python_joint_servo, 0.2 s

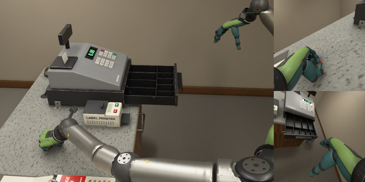R joints 85 50 -42 88 69 -99 18, 595 -336 307, 0 0 -100, 99 16 0, 96, tips 15 -12 123, 21 106 124, 4 106 125, -13 107 122, -28 104 102. L joints 75 36 -75 34 56 -43 56, 795 490 -4, 26 -14 -96, -72 -69 -9, 0, tips 18 -36 105, 19 -54 107, 6 -44 65, -10 -42 58, -22 -41 53. Camera -163 743 874, 67 -49 -55, -60 -80 -2
right.servo_j([1.489, 0.877, -0.741, 1.536, 1.205, -1.728, 0.314])
right.gripper.move(0.096)
right.move_thumb(0.015, -0.012, 0.123)
right.move_index(0.021, 0.106, 0.124)
right.move_middle(0.004, 0.106, 0.125)
right.move_ring(-0.013, 0.107, 0.122)
right.move_little(-0.028, 0.104, 0.102)
left.servo_j([1.314, 0.633, -1.316, 0.586, 0.979, -0.750, 0.978])
left.gripper.move(0.000)
left.move_thumb(0.018, -0.036, 0.105)
left.move_index(0.019, -0.054, 0.107)
left.move_middle(0.006, -0.044, 0.065)
left.move_ring(-0.010, -0.042, 0.058)
left.move_little(-0.022, -0.041, 0.053)

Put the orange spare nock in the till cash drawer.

left.servo_j([1.319, 0.639, -1.315, 0.598, 0.976, -0.759, 0.982])
left.move_thumb(0.018, -0.039, 0.104)
left.move_index(0.020, -0.050, 0.105)
left.move_ring(-0.010, -0.041, 0.058)
left.move_little(-0.021, -0.041, 0.053)
